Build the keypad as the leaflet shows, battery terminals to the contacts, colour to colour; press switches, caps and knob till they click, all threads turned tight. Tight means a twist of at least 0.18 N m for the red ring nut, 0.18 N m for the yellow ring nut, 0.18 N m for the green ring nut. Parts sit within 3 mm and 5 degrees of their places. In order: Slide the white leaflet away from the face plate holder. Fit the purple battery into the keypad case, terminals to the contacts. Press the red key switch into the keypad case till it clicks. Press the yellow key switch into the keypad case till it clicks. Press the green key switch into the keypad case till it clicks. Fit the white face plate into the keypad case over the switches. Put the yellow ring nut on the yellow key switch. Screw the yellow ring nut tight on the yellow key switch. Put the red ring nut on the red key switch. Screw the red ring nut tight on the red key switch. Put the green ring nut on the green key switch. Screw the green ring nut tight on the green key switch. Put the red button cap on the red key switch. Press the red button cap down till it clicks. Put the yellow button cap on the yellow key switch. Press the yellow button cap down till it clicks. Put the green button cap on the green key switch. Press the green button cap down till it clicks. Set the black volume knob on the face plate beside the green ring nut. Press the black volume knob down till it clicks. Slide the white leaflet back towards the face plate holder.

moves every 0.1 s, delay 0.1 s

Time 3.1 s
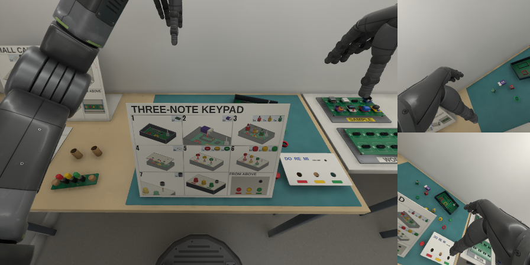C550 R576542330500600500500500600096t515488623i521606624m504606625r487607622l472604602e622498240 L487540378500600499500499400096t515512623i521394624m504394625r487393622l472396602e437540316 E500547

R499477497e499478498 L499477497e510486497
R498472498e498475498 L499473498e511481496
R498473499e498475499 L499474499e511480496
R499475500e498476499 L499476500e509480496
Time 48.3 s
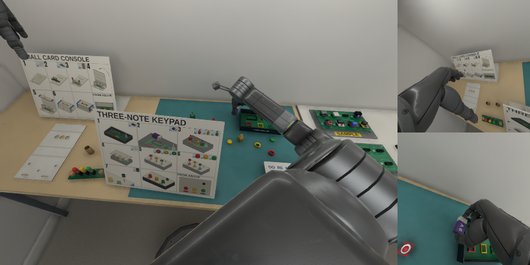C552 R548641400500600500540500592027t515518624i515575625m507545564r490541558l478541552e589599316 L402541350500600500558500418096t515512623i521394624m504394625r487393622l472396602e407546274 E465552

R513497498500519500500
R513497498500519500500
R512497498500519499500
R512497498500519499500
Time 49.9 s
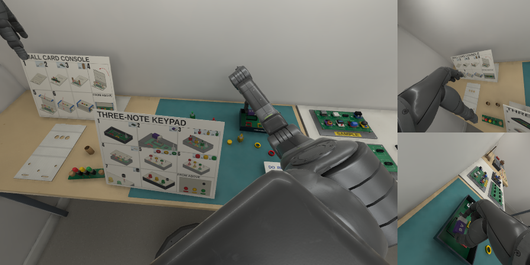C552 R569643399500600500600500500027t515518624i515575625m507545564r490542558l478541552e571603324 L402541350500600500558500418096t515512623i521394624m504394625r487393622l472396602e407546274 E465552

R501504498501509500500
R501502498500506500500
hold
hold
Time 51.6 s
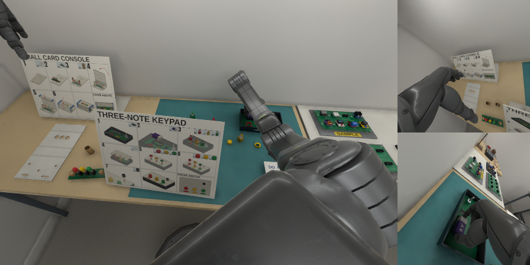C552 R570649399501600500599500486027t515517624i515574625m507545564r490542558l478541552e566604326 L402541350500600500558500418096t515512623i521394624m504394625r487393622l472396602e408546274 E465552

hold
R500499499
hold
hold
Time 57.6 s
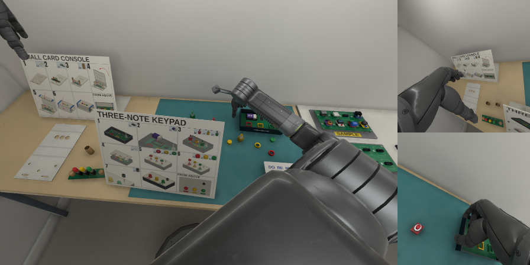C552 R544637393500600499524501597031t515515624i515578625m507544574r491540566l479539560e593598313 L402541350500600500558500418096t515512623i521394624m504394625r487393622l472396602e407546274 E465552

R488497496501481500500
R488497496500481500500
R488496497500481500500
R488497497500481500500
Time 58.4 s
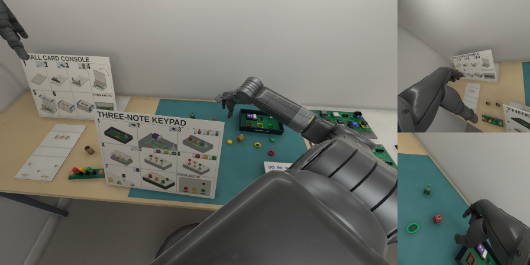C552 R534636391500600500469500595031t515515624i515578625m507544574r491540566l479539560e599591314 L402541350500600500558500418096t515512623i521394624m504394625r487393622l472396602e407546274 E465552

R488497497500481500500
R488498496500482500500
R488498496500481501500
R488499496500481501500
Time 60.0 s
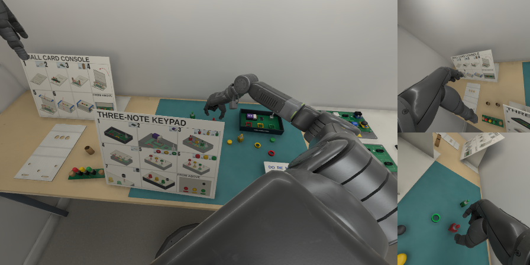C552 R521640389500600500407500537031t515515624i515578625m507544574r491540566l479539560e593588323 L402541350500600500558500418096t515512623i521394624m504394625r487393622l472396602e407546274 E465552

R500503499t500505500i500495500
R500509499
R500517498500499500500t500505500i500495500
R500521498t500504500i500495500
R499518498t500504500i500495500
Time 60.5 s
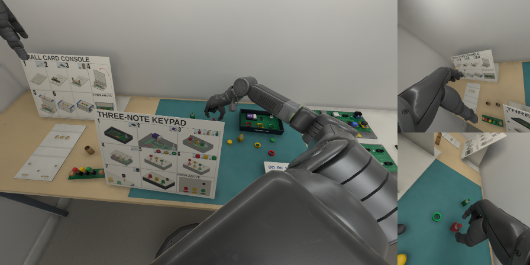C552 R521644389500600500407500536024t515520624i515574625m507544574r491540566l479539560e592590322 L402541350500600500558500418096t515512623i521394624m504394625r487393622l472396602e407546274 E465552

R500511499t500504500i500495500
R500505499t500504500i500495500
R500502499t500504500i500495500
Rt500505500i500495500
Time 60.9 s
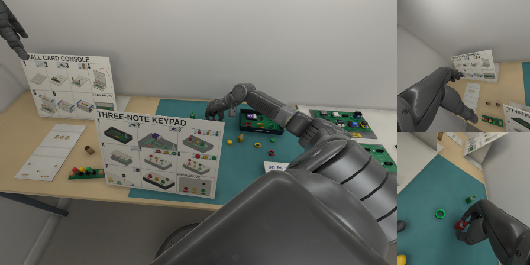C552 R521650388500600500407500536016t515524625i515568626m507544574r491540566l479539560e590593321 L402541350500600500558500418096t515512623i521394624m504394625r487393622l472396602e407546274 E465552

Rt500505500i500495500
R500499499t500505500i501494500
Rt500505500i501494500
Rt500505498i501494498
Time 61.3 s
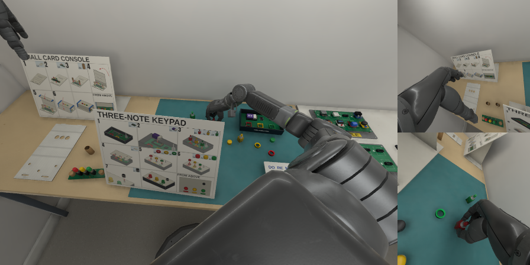C552 R521651389500600500407500536009t515529625i515562626m507544574r491540566l479539560e590593321 L402541350500600500558500418096t515512623i521394624m504394625r487393622l472396602e407546274 E465552

Rt502517494i503483493m500500497r499500498l500501498
Rt503528488i505473487r500500497l501500497
Rt503531487i505472486m500500497r500500497l501501497
R499497498i505472486m500500497r500500497l501501497
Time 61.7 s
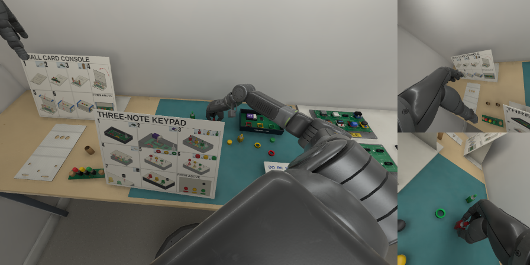C552 R521651389500600500407500536006t515531624i516560625m507544572r490540564l479539558e590593321 L402541350500600500558500418096t515512623i521394624m504394625r487393622l472396602e407546274 E465552

R500492498m500500497r500500497
R503486499500499500500t504529488m500500497r500500497l500500498
R513482499500498500500m500500497r500500497l500500498
R525481498500496500500
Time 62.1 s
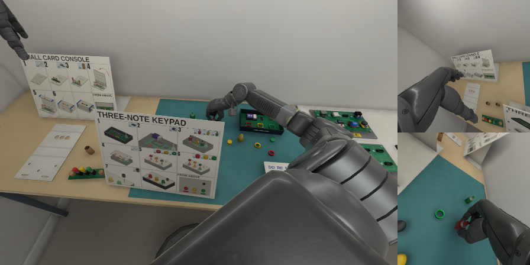C552 R521649388500600500407500536006t515532624i516560625m507544569r490540561l479540555e591592321 L402541350500600500558500418096t515512623i521394624m504394625r487393622l472396602e407546274 E465552

R539482497500495500500m500500497r500501497l500501498
R547484496500494500500
R550485496500493500500m500500497l500501498
R550486496500493500500r499501499
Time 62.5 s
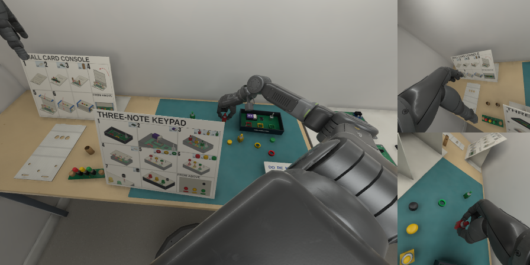C552 R536641388500600500404500529006t515532624i516560625m507544565r490541557l479541552e600583319 L402541350500600500558500418096t515512623i521394624m504394625r487393622l472396602e407546274 E465552

R549490497500493500500
R547497496499494500500m500501499r499501499
R537507497499495500500
R524516497500495499500
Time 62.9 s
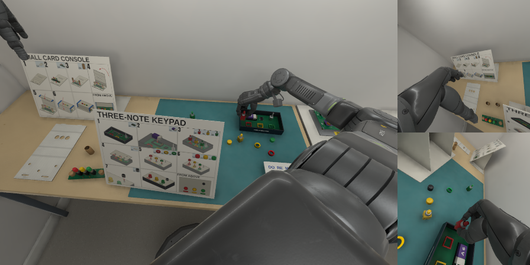C552 R556638387499600500402499520006t515532624i516560625m507544563r490542556l478542551e607576314 L402541350500600500558500418096t515512623i521394624m504394625r487393622l472396602e407546274 E465552

R512517498
R504513499500498499500
R500506499
hold
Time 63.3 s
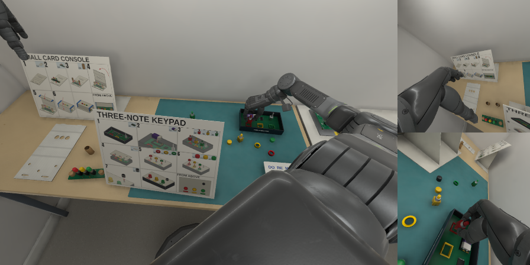C552 R563645387500600500401500515006t515532624i516560625m507545563r490542556l478542551e606579314 L402541350500600500558500418096t515512623i521394624m504394625r487393622l472396602e407546274 E465552

R500499498
hold
Rt505530488r500501500
R500500499
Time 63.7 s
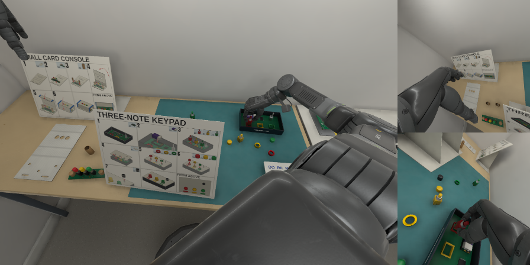C552 R563645387500600500401500514006t515532624i516560625m507545563r490542556l478542551e606580314 L402541350500600500558500418096t515512623i521394624m504394625r487393622l472396602e407546274 E465552

R501503499
R501504498
R501504498
R500504499
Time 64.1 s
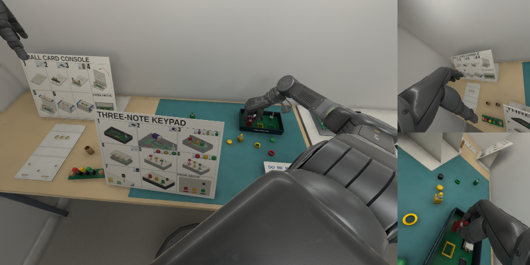C552 R564647387500600500401500514006t516532624i516560625m507545563r490543556l478542551e606581314 L402541350500600500558500418096t515512623i521394624m504394625r487393622l472396602e407546274 E465552

R500505498
R500504498
R500504498
R500506498
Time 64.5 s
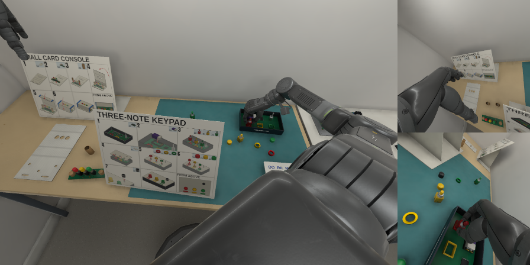C552 R564649387500600500401500514006t516532624i516560625m507545563r490543556l478542551e605582314 L402541350500600500558500418096t515512623i521394624m504394625r487393622l472396602e407546274 E465552

R500508498
R500511498
R500513498
R500514498t502530488
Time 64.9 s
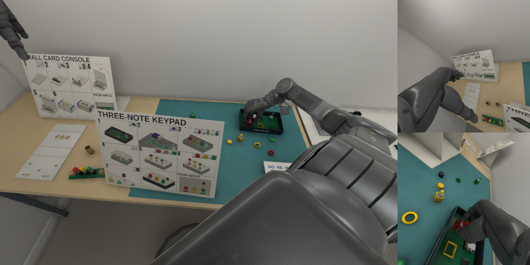C552 R564649388500600501401500515006t516531624i516559625m507545563r490543556l478542551e604583315 L402541351500600500558500418096t515512623i521394624m504394625r487393622l472396602e407546275 E465552

R500516498
R500518498
R500500501500500500500
R500500501
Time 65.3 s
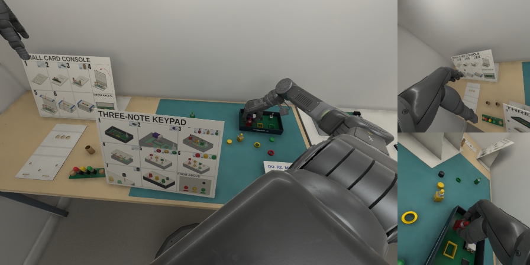C552 R564650389500600501401499514006t516531624i516559624m507545563r490543556l478542551e604584316 L402540351500600500558500418096t515512623i521394624m504394625r487393622l472396602e408546276 E465552

hold
hold
hold
hold
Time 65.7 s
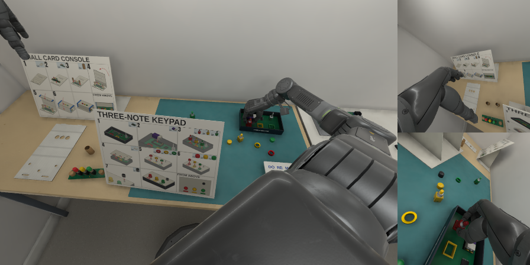C552 R564649387500600501401500514006t517531624i517559624m507545563r490543556l478542551e604583315 L402541351499600500558500418096t515512623i521394624m504394625r487393622l472396602e407546274 E465552

R499499500
hold
hold
hold
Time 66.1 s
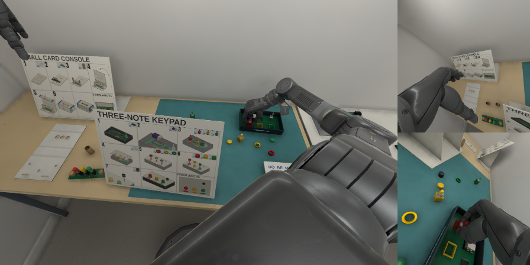C552 R564649387500600501401500514007t516531624i516559624m507545563r490543556l478542551e604583314 L402541351500600500558500418096t515512623i521394624m504394625r487393622l472396602e407546274 E465552

R499498499
R499499499500500500500
hold
hold
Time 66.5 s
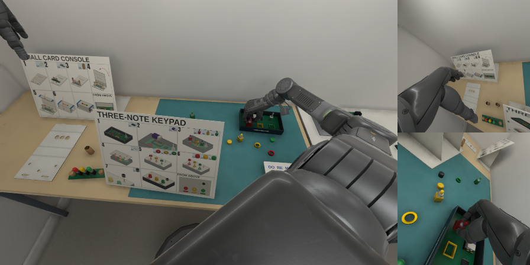C552 R564649387500600501401500514007t516531624i516559624m507545563r490543556l478542551e604583314 L402541350500600500558500418096t515512623i521394624m504394625r487393622l472396602e407546274 E465552

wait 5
R500500500t501521493i503481493
R500501501500499500500t500505499i500495499
Rt500499500i500501500
R500500501500501500500t500499500i500501500
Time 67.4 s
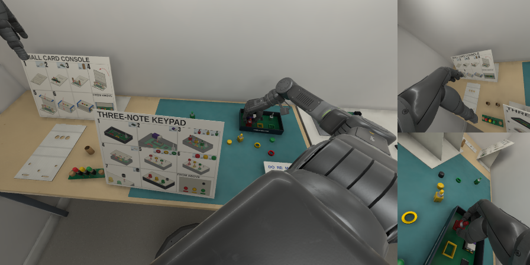C552 R564649387500600500401500514008t516530624i517560625m507545563r490543556l478542551e604583315 L402541350500600500558500418096t515512623i521394624m504394625r487393622l472396602e407546274 E465552

R500499501t499499500i500502500
R500496500t500498500i500502500
R500488499t499493500i499507500m500499503r500499502l500499501
R499479498501499500500t499489499i499513500m500499507r500499504l500498504
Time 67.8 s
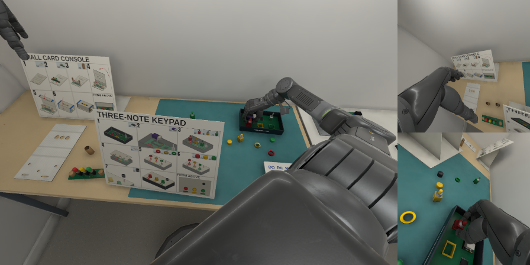C552 R564649387500600500401500515012t516527625i516563625m507545563r490542556l478542551e604583314 L402541350500600500558500418096t515512623i521394624m504394625r487393622l472396602e407546274 E465552

R498470495501495500500t499489499i499514500m500498507l500499503
R497465492500491500500m499500506r500499506l501499505
R492471485500487500500t500497500m499500504l501499504
R487483478500484500500m500500503r500499505l501499504
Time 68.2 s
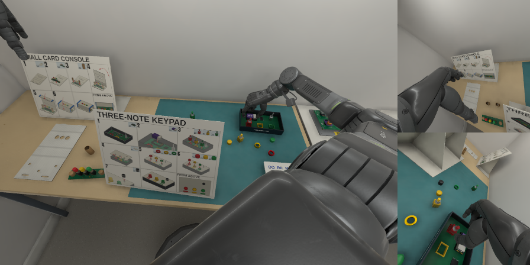C552 R563638386499600501400499508029t515516624i515577625m507543571r490541561l478540555e607577314 L402541350500600500558500418096t515512623i521394624m504394625r487393622l472396602e407546274 E465552

R484494473500483499500i500501500m500500502r500500502
R483501471500483500500r500500502
R483506470499482500500l500500501e501500498
R484509472499483500500
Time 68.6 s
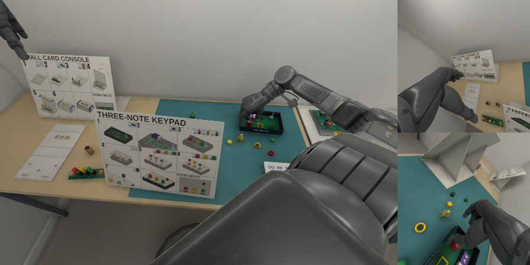C552 R556635375500600501402500481031t515515624i515578625m506543574r490540566l479539559e609575313 L402541350500600500558500418096t515512623i521394624m504394625r487393622l472396602e407546274 E465552

R486509477500486500500
R489509482500489500500
R493507489500492500500
R497506494500494500500
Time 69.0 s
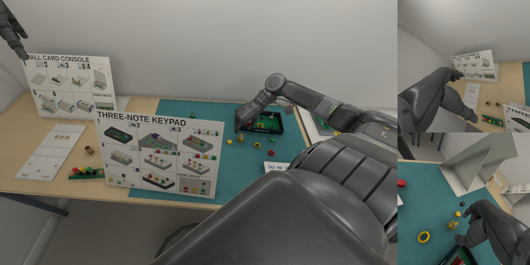C552 R551640366500600501408500462031t515515624i515578625m506544574r490540566l479539560e608576313 L402541350500600500558500418096t515512623i521394624m504394625r487393622l472396602e407546274 E465552

hold
hold
hold
R500507497500502500500t500505500i500495500
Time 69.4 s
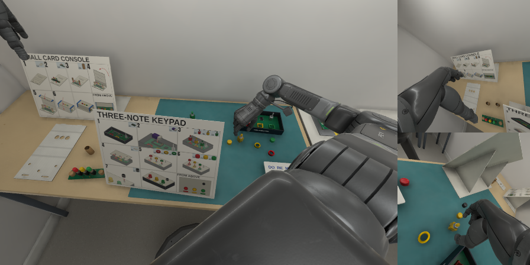C552 R550641366500600501409500458031t515515624i515578625m506544574r490540566l479539560e608578313 L402541350500600500558500418096t515512623i521394624m504394625r487393622l472396602e407546274 E465552

R500516495500504500500
R500520496
R500517498500501500500t500504500i500496500
R499512499i500496500
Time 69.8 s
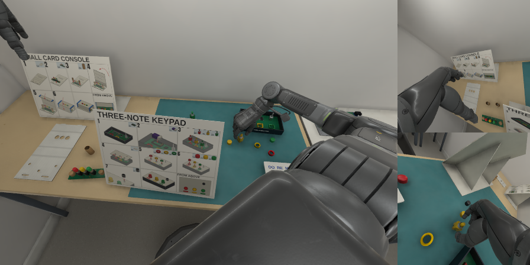C552 R551647365500600500408500462025t515519624i515574625m506544574r490540566l479539560e607581312 L402541350500600500558500418096t515512623i521394624m504394625r487393622l472396602e407546274 E465552

R500507499t500503500i500496500
R500503499t500503500i500496500
Rt500503500i500496500
Rt500503500i500496500
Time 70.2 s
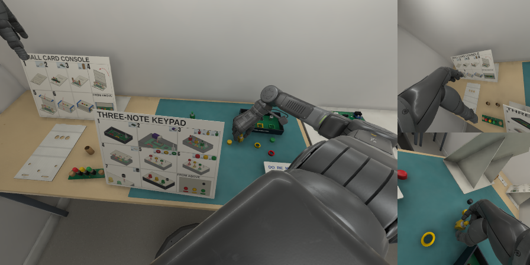C552 R550651365500600500408500462018t515523624i515569625m506543574r490540566l479539560e606583312 L402541350500600500558500418096t515512623i521394624m504394625r487393622l472396602e407546274 E465552

Rt500504500i500496500
Ri500496500
Rt500504500i500496500
Rt500504500i500496500
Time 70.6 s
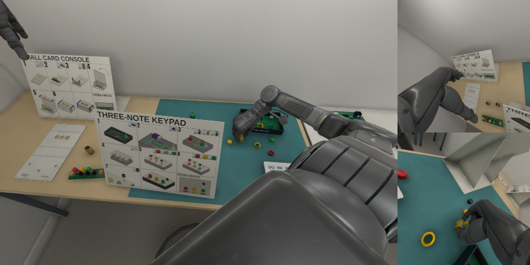C552 R550651365500600500408500462012t516527624i516564625m506543574r490540566l479539560e606583312 L402541350500600500558500418096t515512623i521394624m504394625r487393622l472396602e407546274 E465552

Rt499504500i500496500
Rt499504500i500495500
Rt500509497i501490497m500500499r500500499l500500499
Rt502521493i503480492m500500497r500500497l501500497
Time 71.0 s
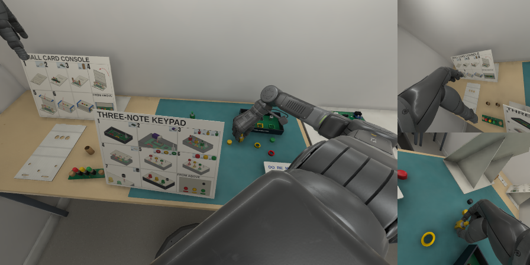C552 R551651365500600500408500462008t515530625i515562626m506543574r490540566l478539560e606583312 L402541350500600500558500418096t515512623i521394624m504394625r487393622l472396602e407546274 E465552

Rt504530488i506472486
Rm500500497r500500497l501501497
Rt504531487i506472487m500500497r500500497l501501497
Rm500500497
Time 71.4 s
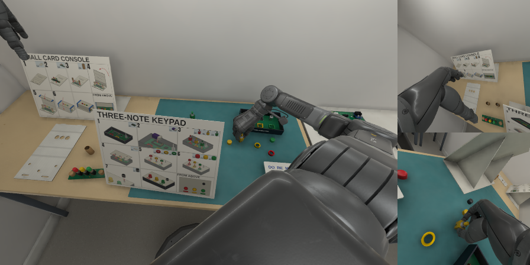C552 R551651365500600500408500462006t515531624i516559625m506544570r490540563l479539556e606583312 L402541350500600500558500418096t515512623i521394624m504394625r487393622l472396602e407546274 E465552

R499497499m500500497r500500497l500500498
R499493499
R501487500500501500500m500500497r500501497l500500498
R506481503500505500500
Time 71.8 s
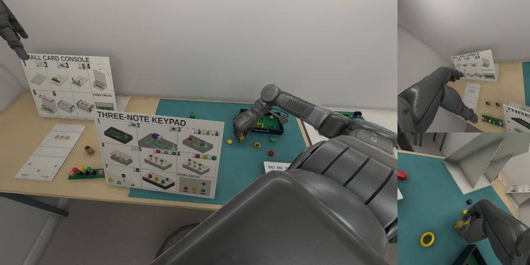C552 R550649365500600500408500462006t515532624i516560625m506544567r490540559l479540554e606583312 L402541350500600500558500418096t515512623i521394624m504394625r487393622l472396602e407546274 E465552

R513477507500510500500i506471486m500500497r500501498l500501498
R521479514500513500500 L500499498
R528482520500515500500m500501498r500501498l500501499
R532486523500517500500e506490498
